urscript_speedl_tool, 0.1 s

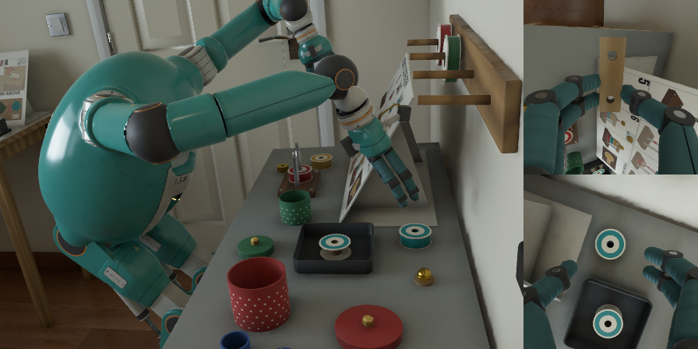R 192 405 865, 41 91 7, 18 0 -98, 73, tips 0 -46 145, 12 44 146, -12 44 147. L 152 345 1393, 36 92 -12, 91 -38 -19, 18, tips 0 18 144, 12 -17 145, -12 -17 146. Base. Camera 1287, -5 38 93, 99 12 0

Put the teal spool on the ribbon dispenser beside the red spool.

speedl(in_tool([0.079, 0.018, 0.030, 0.29, 0.16, -0.61]), a=5) # right
rq_move(107) # right
set_thumb([0.000, 0.000, 0.000]) # right
set_index([0.000, 0.000, 0.000]) # right
set_middle([0.000, 0.000, 0.000]) # right
speedl(in_tool([0.000, 0.000, 0.000, 0.00, 0.00, 0.00]), a=5) # left
rq_move(248) # left
set_thumb([0.000, 0.000, 0.000]) # left
set_index([0.000, 0.000, 0.000]) # left
set_middle([0.000, 0.000, 0.000]) # left
set_base([0.000, 0.000, 0.00])
